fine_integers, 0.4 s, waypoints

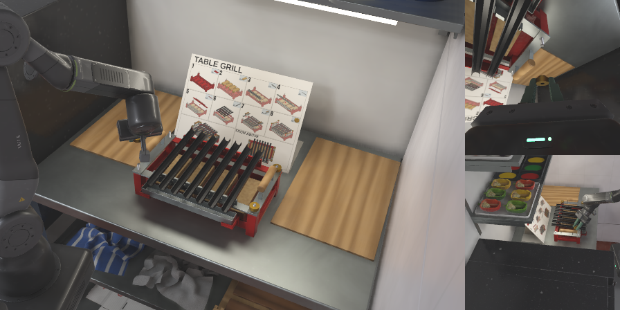R 432 -176 196, 57 31 -76, -48 88 0, 25. Base. Camera -566 -554 982, 78 8 -62, 15 -99 6
43205,-17580,19596,-6021,23720,2187,2506,0,0,0

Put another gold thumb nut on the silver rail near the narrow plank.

40836,-18092,14759,-6363,23678,2337,9,10,19,0
